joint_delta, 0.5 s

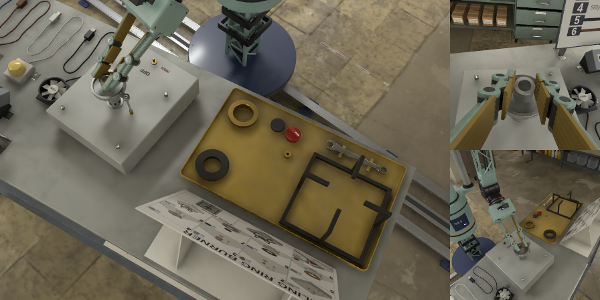R joints -20 39 144 29 -55 2, 731 119 981, 79 -13 -60, -16 -99 0, 32. Torso joints 149. Camera 1026 701 1833, -34 -26 -90, -64 77 2

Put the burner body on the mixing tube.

R498506498503499498468
